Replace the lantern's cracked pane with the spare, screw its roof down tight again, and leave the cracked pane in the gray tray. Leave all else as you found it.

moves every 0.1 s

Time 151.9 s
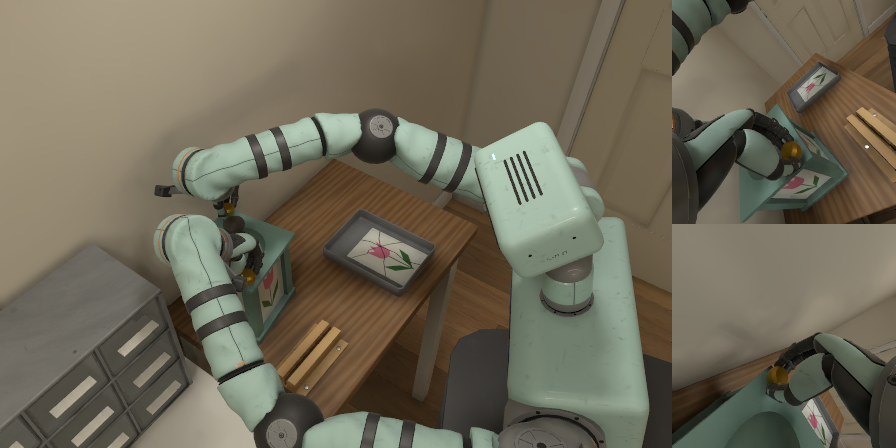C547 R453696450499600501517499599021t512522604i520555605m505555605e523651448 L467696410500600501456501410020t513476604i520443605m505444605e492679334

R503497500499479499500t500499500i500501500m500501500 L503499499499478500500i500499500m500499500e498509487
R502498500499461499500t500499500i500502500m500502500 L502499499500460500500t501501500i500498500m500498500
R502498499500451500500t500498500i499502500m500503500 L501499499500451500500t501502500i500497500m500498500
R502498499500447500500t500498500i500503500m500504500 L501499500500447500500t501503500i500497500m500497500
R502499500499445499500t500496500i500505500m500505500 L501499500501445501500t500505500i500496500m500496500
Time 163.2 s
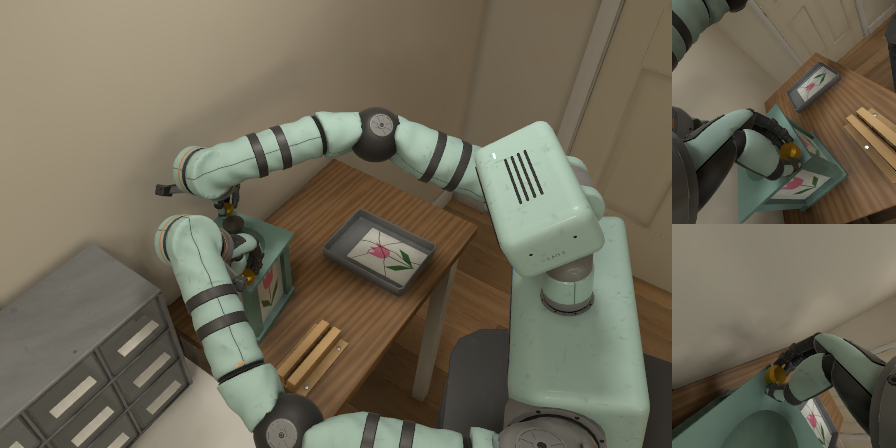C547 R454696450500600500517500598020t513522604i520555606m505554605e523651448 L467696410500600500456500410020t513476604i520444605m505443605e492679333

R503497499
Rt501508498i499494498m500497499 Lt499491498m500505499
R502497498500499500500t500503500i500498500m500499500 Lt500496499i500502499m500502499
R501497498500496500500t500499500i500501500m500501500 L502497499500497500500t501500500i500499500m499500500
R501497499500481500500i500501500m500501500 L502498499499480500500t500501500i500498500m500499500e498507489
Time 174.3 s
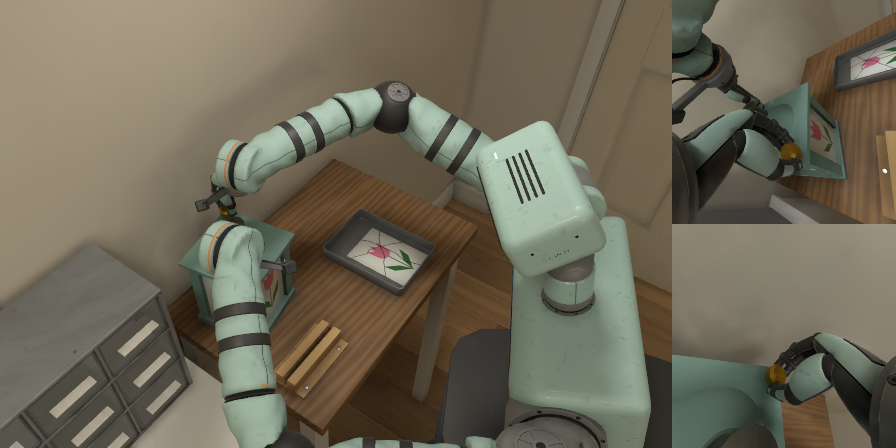C547 R454696450500600500455500589019t511523604i520556605m505553603e530650467 L467696409500600500519500402019t513477604i520445605m504446605e490679322

R501498500500524500500 L502498499500524500500
R501498499500518501500 L502498499500517500500
L501498499500506500500
Lt497485495
Rt507516496m501497500
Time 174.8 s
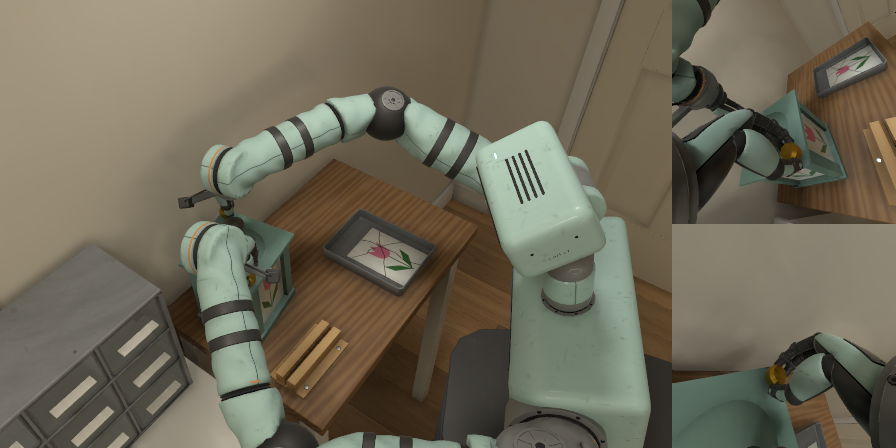C547 R454696450499600500477500597018t510523604i520555605m505553603e528649460 L467696409500600500496500400019t514477604i520445605m504446605e490680325

R501498500500502500500 L502498499500502500500
R501498500500514500500 L502498499500514500500
R501498500500524500500 L502498499500524500500
R501498500500517500500 L501498499500518500500
R501498500500506500500 Lt496486495
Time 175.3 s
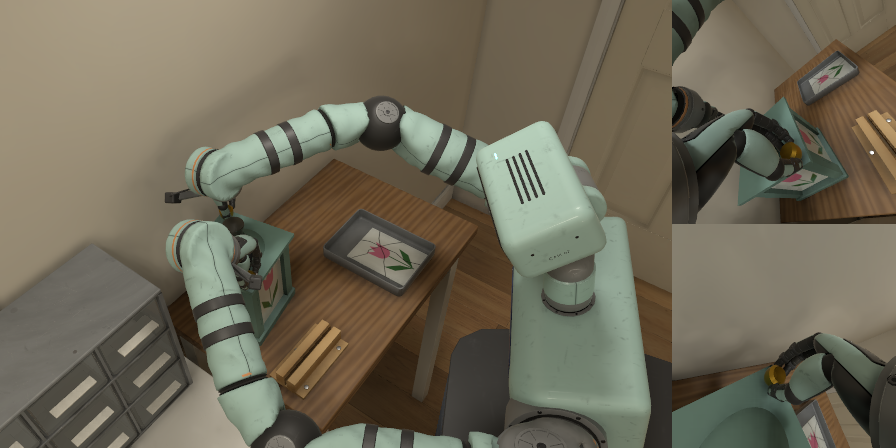C547 R454696450499600500499500600019t510523604i520555605m506553604e525649453 L467696409500600500472500404019t514477604i520445605m504446605e491680329

Rt508517495 L503498500
hold
R502498500
R502498500500502500500 L502498499500502500500
R502498501500510500500t509517495 L502498499500510500500t494485496m501507498
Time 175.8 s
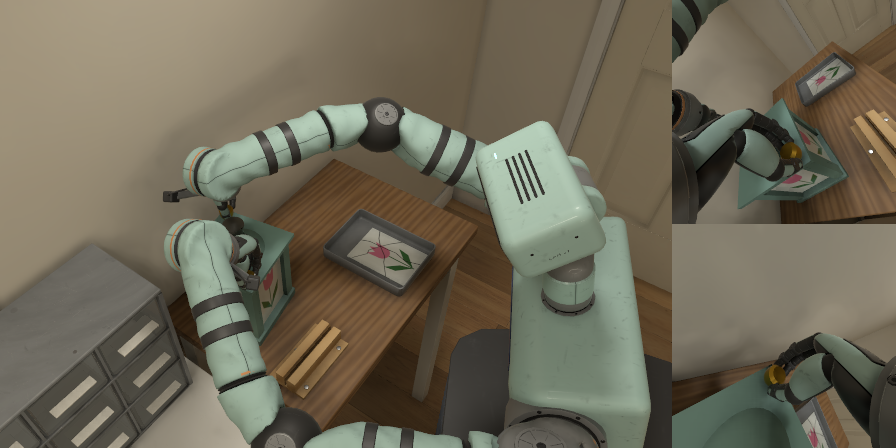C547 R454696450500600500503500600019t510523604i520555605m506553604e525649452 L467696409500600500469500405019t514477604i520445605m504446605e491680329

R502498500500517500500 L502498499500516500500
R501498500500512500500 L502498499500512500500
hold
hold
Rt510517495i498491498 L502498499500500500500
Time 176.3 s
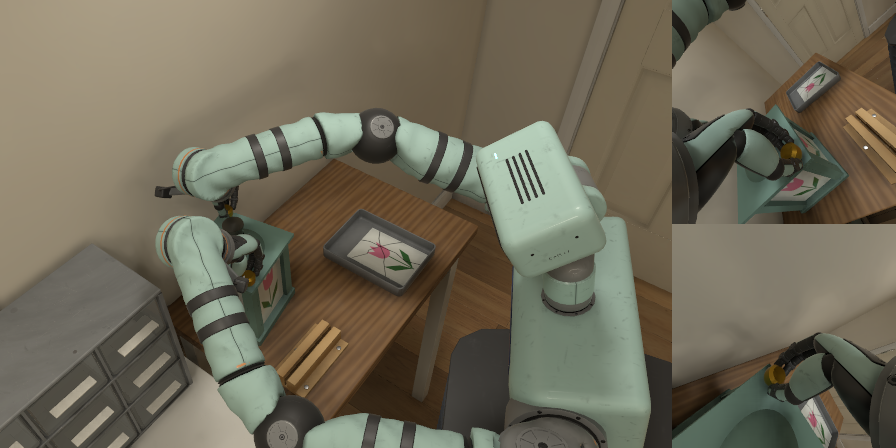C547 R454696450500600500517500599019t510523604i520555605m506553604e523650447 L467696410500600500457500410020t513478605i519445605m504446605e491679333

hold
hold
L501499500t497484495i500506499
Rt508514496i498491497m499497499 Lt498486496i500504499m500507497
Rt504506499i499496499m500499500 Lt499494499i500502500m500503499
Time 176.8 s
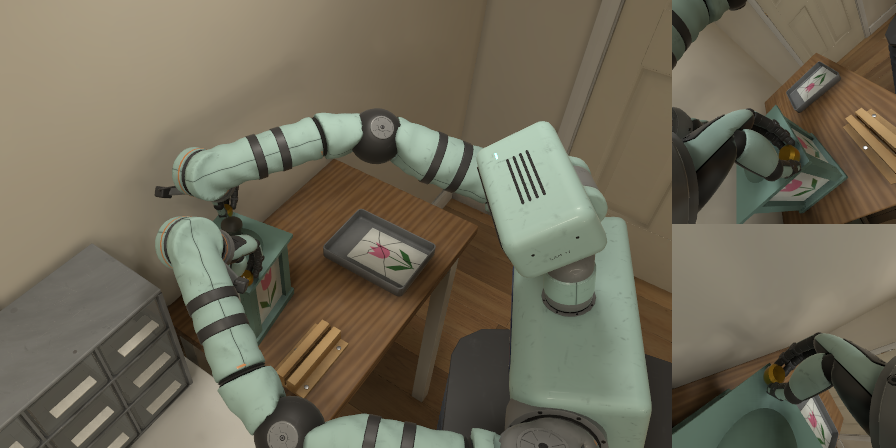C547 R454696450500600500517500599019t512523604i520556606m505553604e523650447 L467696409500600501457501410019t510478605i520448605m505445605e492679333

R501499500500498500500t500499500i500501500m500501500 L501498500500498501500t500501500i499499500m500499500
R501499500500483500500t500499500i500501500 L501498500499483501500t500501500i499498500
R501499500500464500500t500498500i500502500m500502500 L501499499499464500500t500501500i499498500m500498500
R501499500500452500500t500498500i500502500m500503500 L501499499500452500500t500502500i500498500m500498500
R502498500500449500500t500496500i500504500m500505500 L501498499501449500500t500504500i500496500m500496500
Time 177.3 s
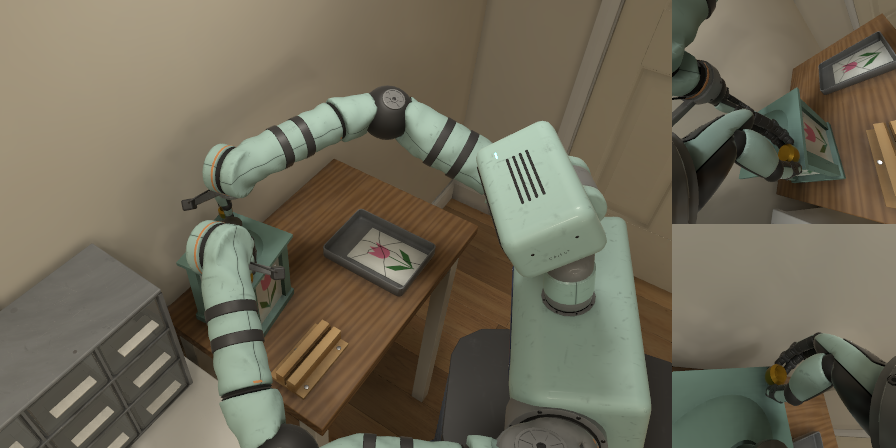C547 R453697450500600501460499592025t511520605i520559606m506556605e528649461 L467696409500600499513499401025t510480605i520445605m505441606e490679323

R502497500500465501500t501494500i500505500m500507501 L501498500501465500500t501505500i500492500m500494500
R501498500500487501500t501496500i500503500 L501498500501486500500t502503500i500491500m500495499
Li500495500m500498499
R501499498499500500500m500501500 L500499498
hold
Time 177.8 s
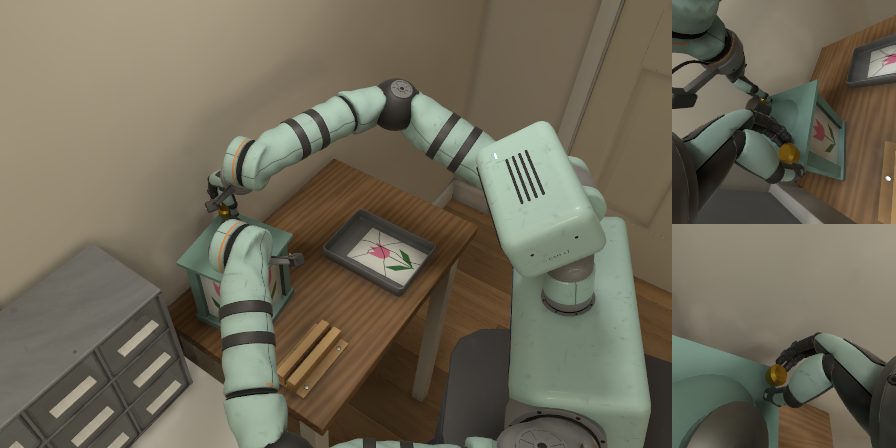C547 R453696450499600500441499581034t512516605i520563606m506562605e532651470 L467696409500600500535500406035t512484605i520437605m505436605e490677320

R502498500500500500500 Lt501500500
hold
hold
L502498500
hold
hold
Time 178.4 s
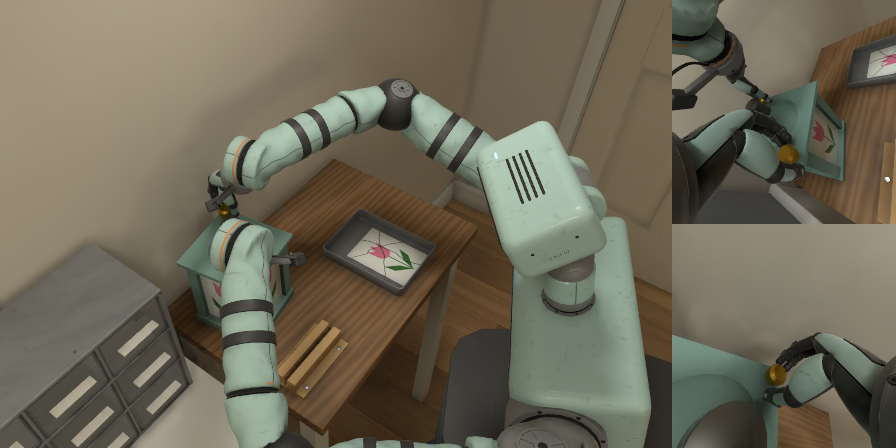C547 R453696450499600501441499581034t512516605i520563606m506562605e532651470 L467696410500600500534500406035t513484605i520437605m505437605e490676320

R500498499t501503500i500497500m500498500 L500498500t500498500i500501500m501501500
R500498498t501508500i500494500m500493500 L499498500t500492500i500507500m501507500
R500499498t500506500i500494500m500489500 Lt500494500i500511500m500512500
Rt500505500i500493500m500495500 Lt500495500
Rt500505500m500499500 Lt500500499i500505500m500502500
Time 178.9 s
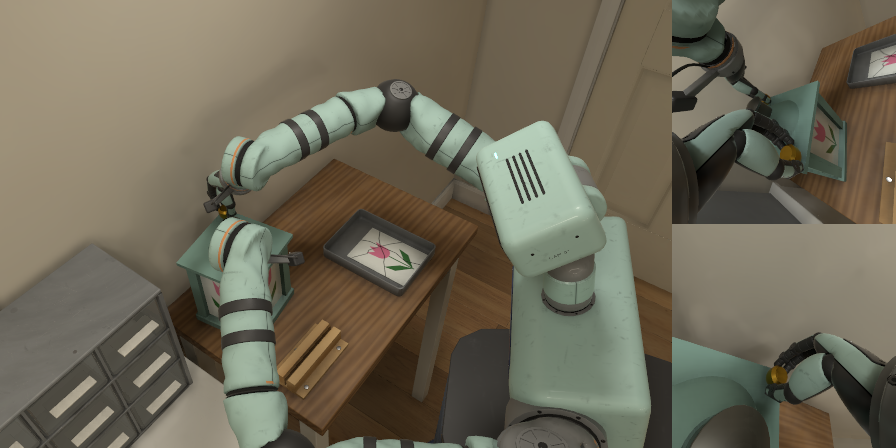C547 R453696450499600501441499581022t513521605i520557606m506556606e532652470 L467696410500600500534500406022t513480605i520446605m505444606e490676320

R502498499500503500500t501506499i499497499m500497499 L501499499500503500500t500495499i500500499m500501499
R502498499500515500500t501512497i499495498m500494498 L501499499500516500500t501488497i500502499m500504498
R501498499500526500500m499493497 L501498499500527500500t501484496i499504498m500507497
R501498499500520500500t501513496i499492498m499492497 L501498499500519500500t501487497m500506498
Rt504514496i499492498m499490497 Lt499486496m500506498
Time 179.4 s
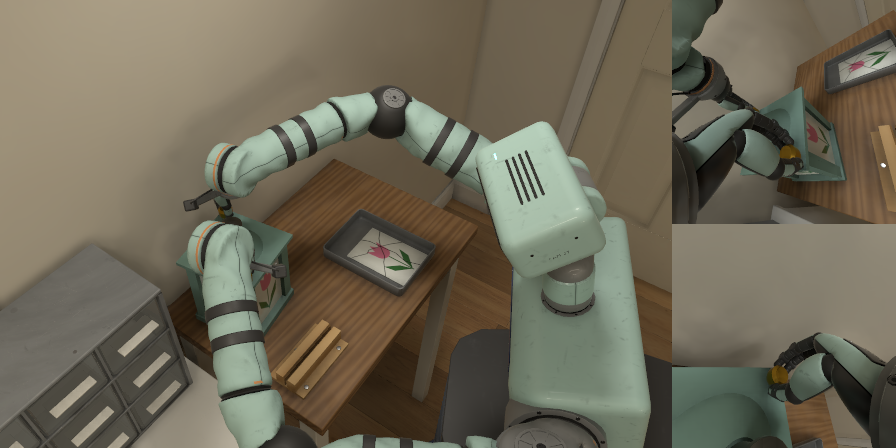C547 R453697450500600500466500594020t509524604i520556605m505556606e529650463 L467696410500600500507500400019t515477604i519447605m505444605e490679323

Rt506515496i499491498m500490497 Lt498489497
Rt507517495i498491498m500489496 Li500503499m500505498
Rm500490496 Lt498488496i500503499
Ri498491497 Lt498486496i500504499m500506498
R501498499500508500500 L501499500500508500500t498484495m500507497
R501498499500521500500 L501499500500521500500
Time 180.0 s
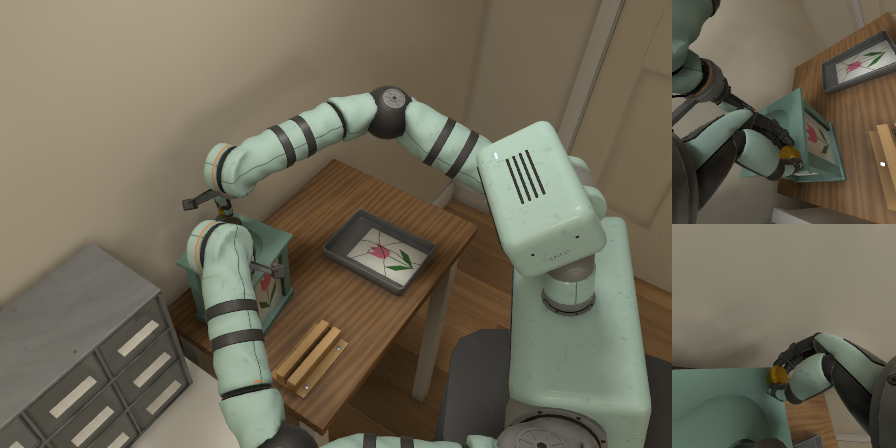C547 R453696450500600500470499595019t510523604i521555605m505555606e528649461 L467696410500600500502500400018t514477604i520448604m505445605e490679324

R501498499500522500500 L501498500501522500500
Rt508517495 L501498500501511500500
R502498498500503500500 L501498500500503500500
Lt497485496
Li500501500
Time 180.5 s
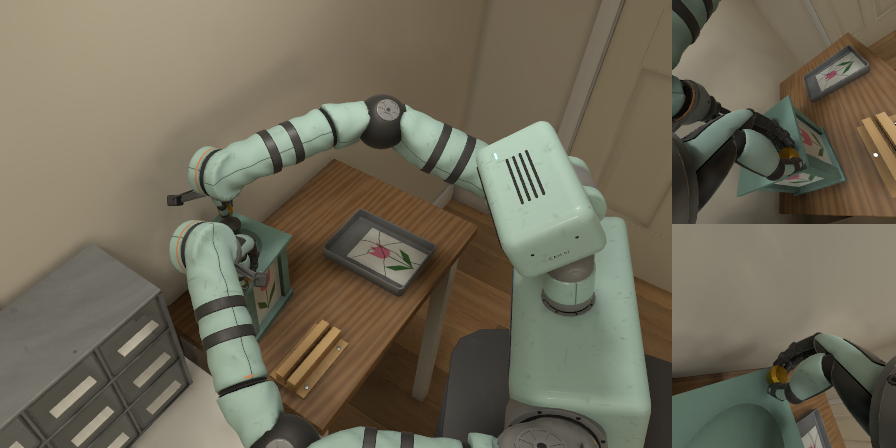C547 R453696450500600501490499599019t511524604i521555605m506555606e525649455 L467696409500600500482500402017t515477604i520450604m506445604e491679327

R502498499500508500500 Lt496485495
R502499499500522500500t508517495i497490498
R502499499500523500500
R502498498500512500500 Li499502499
L502498501
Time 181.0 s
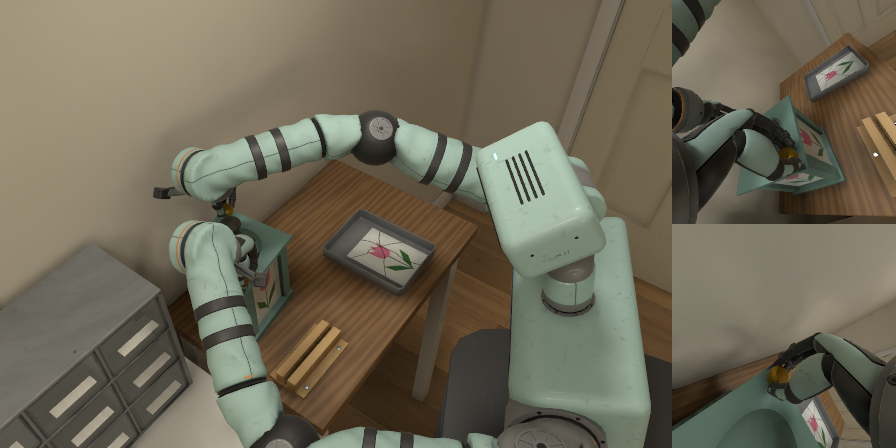C547 R453696450500600500515500599019t511524604i521555606m506557606e522651446 L467696409500600500482500402016t514476604i520450604m506445604e491679327

Rt508516495i498490497m499487495
hold
Rt504508498i499495499m500493498 Lt499492498i500501500m500503499
Rt499500500i499500500m501500500 Lt501500500i500499500m500499500
Rt500499500i500501500m500501500 Lt500501500
Rt500498500i499502500m500501500 Lt500501500i500498500m500498500
Rt501498500i500502500m500501500 Lt500501500i500497500m500498500
Rt500497500i499502500m500502500 Lt500502500i500496501m500497500
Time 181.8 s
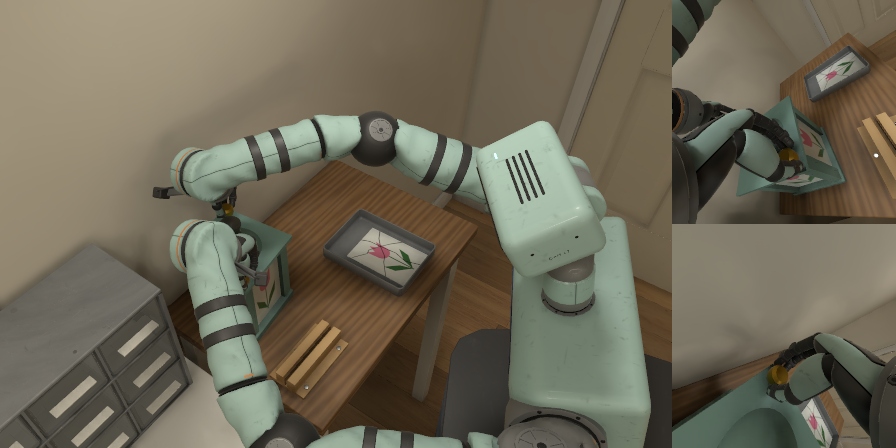C547 R453696450500600500516500599025t511522605i521559606m506560607e522651446 L467696410500600500482500402022t513480604i519448603m506443604e491679327

Rt501492500i499508499m500507499 Lt500508499i501489501m500491500
Rt501487500i499514498m499513498 Lt499516500i501483502m500486501
Rt501483500i499517499m499515499 Lt499516500i501480501m500484501
Rt501487500i500511500
Rm500505500 Lt500505500i500492500
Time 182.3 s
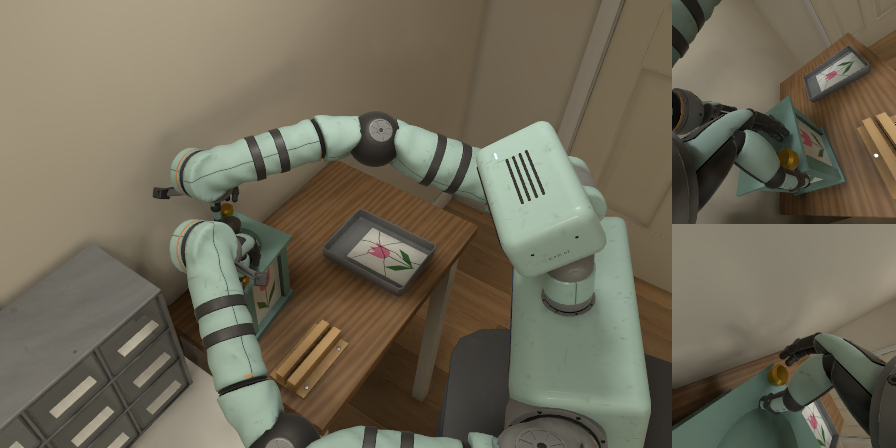C547 R453696449500600500516500599058t512505605i520576605m505575606e522651446 L467696410500600500482500402058t512496604i520426605m506425606e491679327

hold
hold
hold
R502493500 L501493499
R502485500 L501484500
R503477499 L502476500
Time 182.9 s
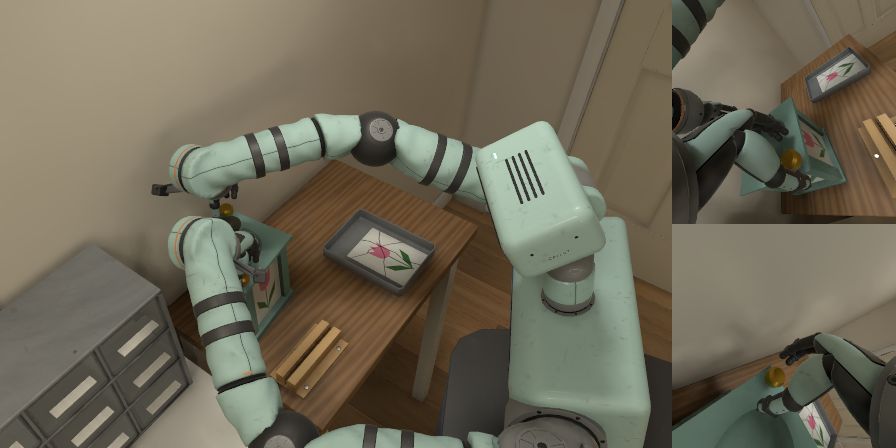C547 R452694450500600500516500599061t513503605i520576606m505576605e522650445 L467693410500600500482500402060t513497604i520425605m506425605e491677327

R503471500500500501500 L502470500
R505469500500498501500 L503467499500497501500
R510466499500494500500 L505467498500492500500
R515472499500489500500 L507473496500487500500
R520485499500485500500e518478527 L509485495500484500500
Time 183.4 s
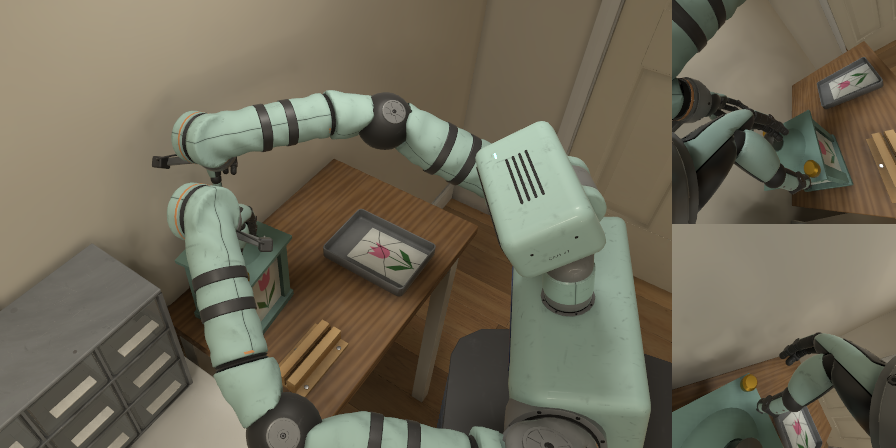C547 R456678449499600500506500600061t513503605i520576606m505576605e527641448 L468677409500600500494500400060t513497604i520425605m506425605e491666327

R523494499500483500500e520481530 L510493495500482500500
R523497499499482499500e519490531 L509496495500482500500
R522497498499482499500e517497530 L509496495500482500500
R521497498500482500500 L509495496500482500500
R522496499500482500500 L509495495500481500500
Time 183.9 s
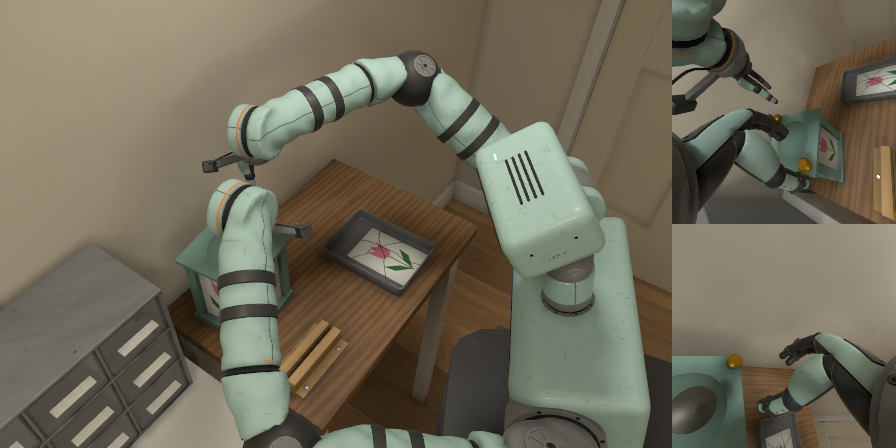C547 R467676449499600501472499596061t513503605i520576606m505576605e539634465 L473675407500600500529500404060t513497604i520425605m506425605e491662319

R523496499499483499500 L510495495500481500500
R523496498499483499500 L510495495500482500500
R522497498500482499500 L509496495500482500500
R521497499500482499500 L509496495500482500500
R521496499499483499500 L509495495500483500500
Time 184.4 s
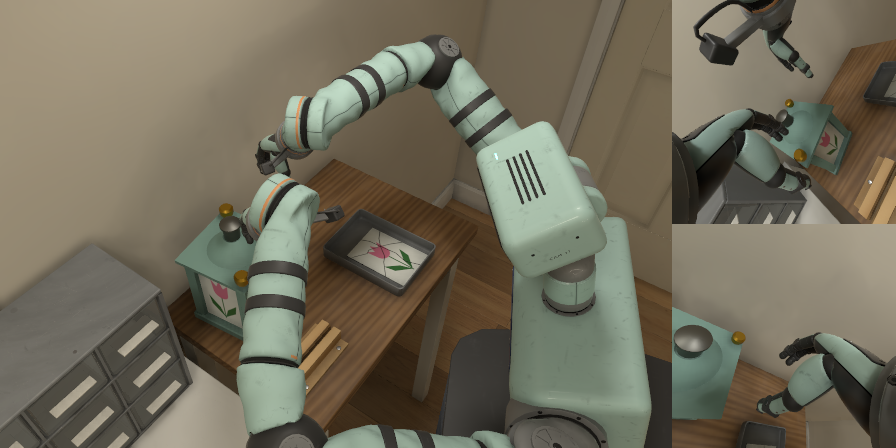C547 R479675448499600500441499581061t513503605i520576606m505576605e550635479 L477673404499600500561500421060t513497604i520425605m506425605e493654315

R522496498499483499500e515512521 L507495496500486500500
R522497498500482500500e514515520 L505496497500490500500e503496503
R521497498500482500500 L504498498500494500500
R521497498500483499500
R521497498500483499500
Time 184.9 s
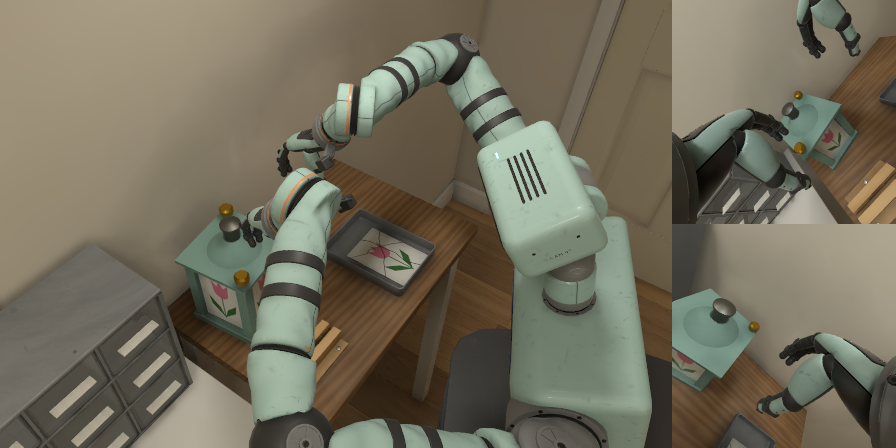C547 R491674447499600500417499556061t513503605i520576606m505576605e560641490 L480673403499600500573501432060t513497604i520425605m506425605e495650315

R521496498500482499500
R521496498499482499500
R520496498499484499500 L501498499
R517497498500487500500
R512498498500491500500
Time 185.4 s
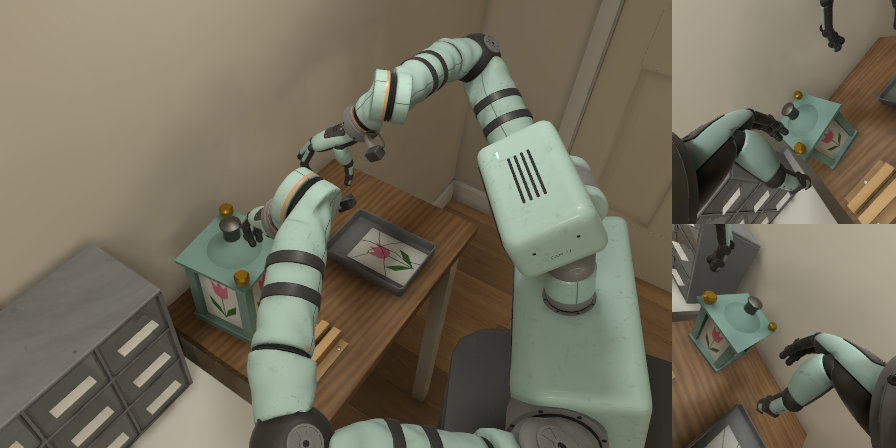C547 R502673447499600500404499528061t513503605i520576606m505576605e571645497 L480672403499600500573501432060t513497604i520425605m506425605e495650315

R507498498500494499500
hold
R501498499
hold
hold
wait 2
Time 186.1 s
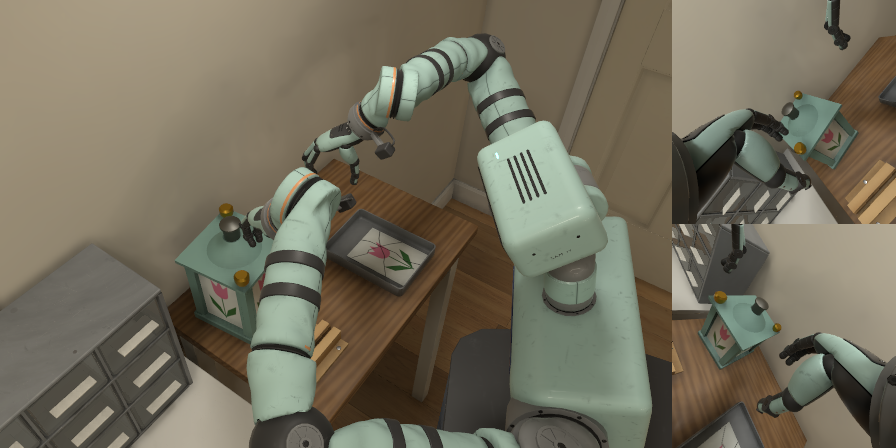C547 R503673447500600500403500522061t513503605i520576606m505576605e573645498 L480672403499600500573500432060t513497604i520425605m506425605e495650315

L501499498
hold
hold
hold
L501498499
hold
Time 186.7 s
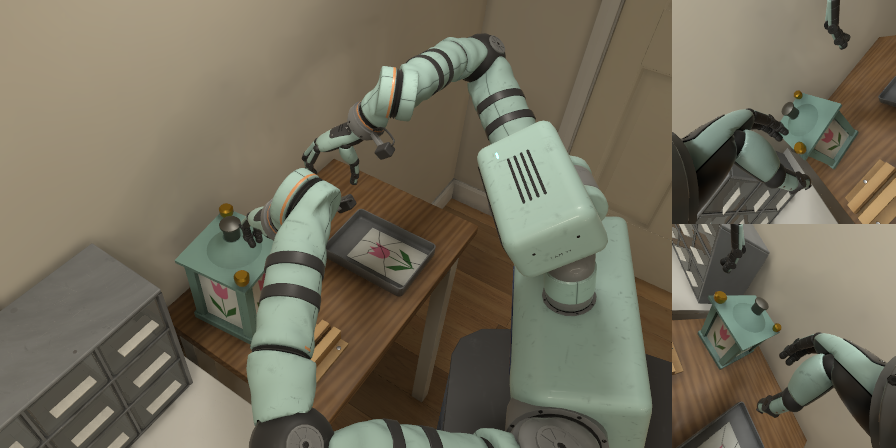C547 R503673447500600500403500522061t513503605i520576606m505576605e573645498 L480673403499600500573500432060t513497604i520425605m506425605e495650315

hold
hold
hold
hold
hold
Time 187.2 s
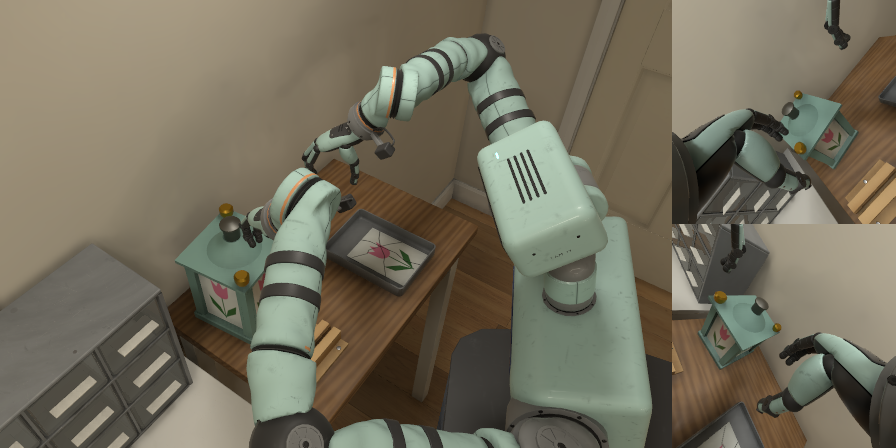C547 R503673447500600500403500522061t513503605i520576606m505576605e573645498 L480673403499600500573500432060t513497604i520425605m506425605e495650315

done
